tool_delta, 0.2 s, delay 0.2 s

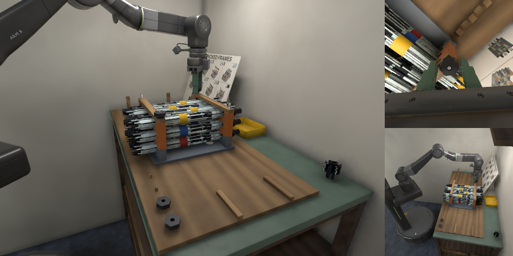R 21 173 850, 0 100 0, 31 0 95, 39. Base. Camera 343, 0 37 93, 100 -1 0

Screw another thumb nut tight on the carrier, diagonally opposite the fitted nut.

R500500500500500453461 B500500500
